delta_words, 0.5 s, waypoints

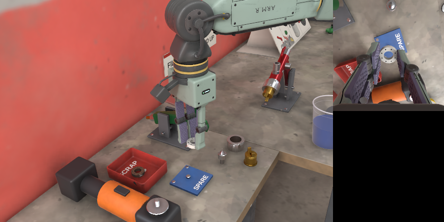R 26 391 560, 0 100 0, 56 0 -83, 27. Camera 498, -4 50 86, 100 8 0

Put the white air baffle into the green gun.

R right 7 up 89 away 64 tipaway 0 close 6
